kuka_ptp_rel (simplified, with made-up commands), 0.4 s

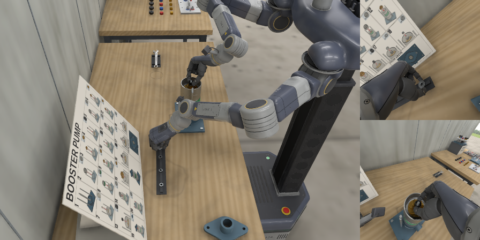R joints 3 103 -96 101 68 -108 161, 457 -1 205, 34 20 -92, 51 -86 0, 7, tips 16 32 124, 16 63 126, 7 44 66, -10 42 58, -21 40 53. L joints 35 89 -120 83 51 -42 76, 594 180 20, 0 -1 -100, -100 -2 0, 9, tips 15 -29 125, 15 -64 126, 6 -43 74, -10 -40 66, -22 -39 60. Torso joints 551. Base. Camera 588 984 959, -6 -71 -70, -100 7 2

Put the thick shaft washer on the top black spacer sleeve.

R: PTP_REL {A1 0.02, A2 -0.57, A3 -0.48, A4 0.09, A5 -0.57, A6 0.28, A7 0.28}
R: GRIP(0.0)
L: PTP_REL {A1 0.01, A2 0.17, A3 0.00, A4 0.09, A5 0.15, A6 0.00, A7 -0.02}
L: GRIP(0.0)
L: SET_thumb({thumb_x 2.5, thumb_y -9.1, thumb_z -3.2})
L: SET_index({index_x 2.0, index_y 8.1, index_z -3.2})
L: SET_middle({middle_x 0.4, middle_y 0.2, middle_z -2.9})
L: SET_ring({ring_x 0.0, ring_y -0.1, ring_z -3.0})
L: SET_little({little_x 0.8, little_y 0.0, little_z -3.0})
SET_torso({t1 -0.9})
